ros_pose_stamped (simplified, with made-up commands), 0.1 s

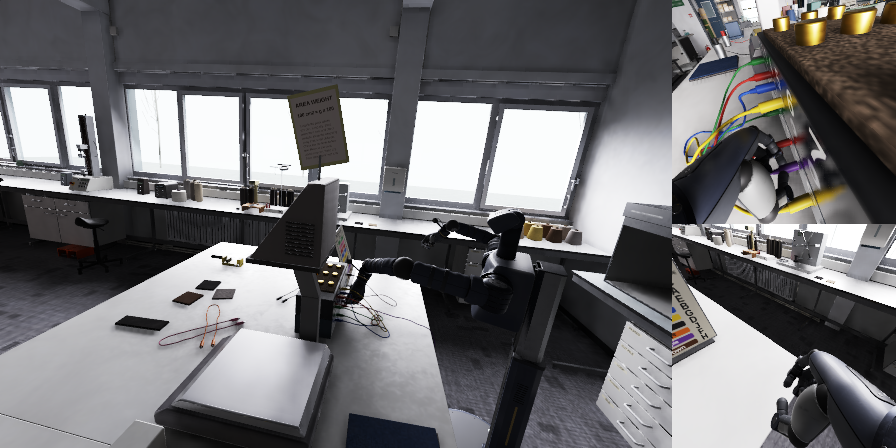R 456 -362 224, 30 37 -88, 64 -76 -10, 7, tips 18 31 106, 18 63 108, 7 43 74, -10 40 66, -21 38 59. L 677 210 34, 43 12 -90, 39 -92 7, 0, tips 16 -36 106, 19 -57 109, 6 -45 62, -10 -43 56, -22 -42 51. Base. Camera 111 1340 761, 48 -84 -25, -85 -51 7
right_pose: {position: {x: 0.4565, y: -0.3617, z: 0.2244}, orientation: {x: -0.913, y: -0.323, z: -0.212, w: 0.128}}
right_gripper: {position: 0.0068}
right_thumb: {thumb_x: 0.0177, thumb_y: 0.0312, thumb_z: 0.1059}
right_index: {index_x: 0.0178, index_y: 0.0626, index_z: 0.1076}
right_middle: {middle_x: 0.0066, middle_y: 0.0435, middle_z: 0.0738}
right_ring: {ring_x: -0.0096, ring_y: 0.0401, ring_z: 0.0656}
right_little: {little_x: -0.0210, little_y: 0.0385, little_z: 0.0591}
left_pose: {position: {x: 0.6772, y: 0.2098, z: 0.0342}, orientation: {x: -0.953, y: -0.203, z: -0.227, w: 0.012}}
left_gripper: {position: 0.0000}
left_thumb: {thumb_x: 0.0156, thumb_y: -0.0359, thumb_z: 0.1056}
left_index: {index_x: 0.0186, index_y: -0.0570, index_z: 0.1087}
left_middle: {middle_x: 0.0064, middle_y: -0.0448, middle_z: 0.0624}
left_ring: {ring_x: -0.0102, ring_y: -0.0431, ring_z: 0.0557}
left_little: {little_x: -0.0220, little_y: -0.0418, little_z: 0.0507}
base: {forward: 0.0000, left: 0.0000, turn_left: 0.000}

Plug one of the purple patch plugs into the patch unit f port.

right_pose: {position: {x: 0.4595, y: -0.3609, z: 0.2233}, orientation: {x: -0.914, y: -0.323, z: -0.210, w: 0.129}}
right_gripper: {position: 0.0067}
right_thumb: {thumb_x: 0.0173, thumb_y: 0.0312, thumb_z: 0.1059}
right_index: {index_x: 0.0180, index_y: 0.0624, index_z: 0.1075}
right_middle: {middle_x: 0.0065, middle_y: 0.0436, middle_z: 0.0740}
right_ring: {ring_x: -0.0097, ring_y: 0.0400, ring_z: 0.0657}
right_little: {little_x: -0.0207, little_y: 0.0385, little_z: 0.0591}
left_pose: {position: {x: 0.6876, y: 0.2135, z: 0.0329}, orientation: {x: -0.953, y: -0.202, z: -0.227, w: 0.012}}
left_thumb: {thumb_x: 0.0203, thumb_y: -0.0557, thumb_z: 0.0930}
left_index: {index_x: 0.0227, index_y: -0.0358, index_z: 0.0934}
left_middle: {middle_x: 0.0063, middle_y: -0.0448, middle_z: 0.0623}
left_ring: {ring_x: -0.0103, ring_y: -0.0432, ring_z: 0.0554}
left_little: {little_x: -0.0215, little_y: -0.0413, little_z: 0.0511}
base: {forward: 0.0001, left: 0.0000, turn_left: 0.000}
